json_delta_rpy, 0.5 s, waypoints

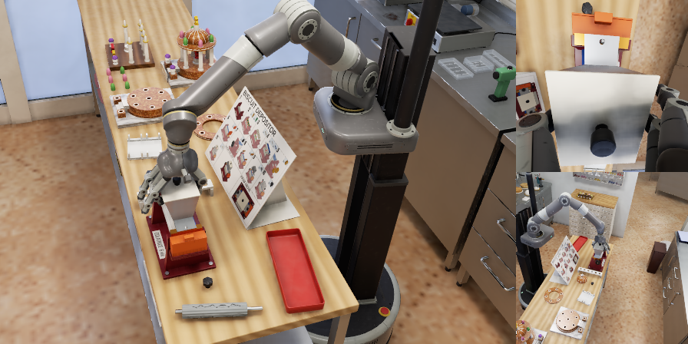R 632 272 191, 7 2 -100, 98 21 7, 75, tips 0 -53 175, 30 96 176, 0 45 178, -30 96 175. Base. Camera 625 1538 1333, -14 -76 -64, -99 13 5

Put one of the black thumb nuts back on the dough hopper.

{"arm": {"position": {"x": -0.2, "y": 0.2, "z": 77.7}, "grip": 0.82, "thumb": {"thumb_x": 0.0, "thumb_y": -21.7, "thumb_z": 0.3}, "index": {"index_x": 0.0, "index_y": 28.2, "index_z": -18.0}, "middle": {"middle_x": 0.0, "middle_y": 28.8, "middle_z": -0.8}, "ring": {"ring_x": 0.0, "ring_y": 28.8, "ring_z": -18.5}}}
